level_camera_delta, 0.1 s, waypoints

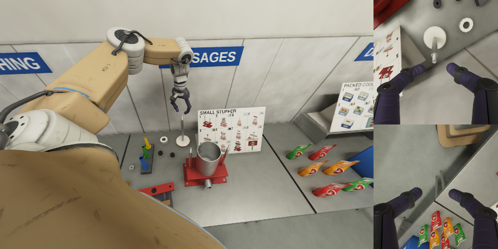R 408 330 -66, 0 100 0, -64 0 77, 40, tips 0 -29 146, 0 28 146. L -31 441 544, 0 100 0, -91 0 42, 32, tips 0 25 146, 0 -24 147. Base. Head 40 45. Camera 731, 0 71 70, 100 0 0

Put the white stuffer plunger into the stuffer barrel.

R500500500500500500501t500500500i500500500 L500531498500500500499t500500500i500500500 B500500500 E500500
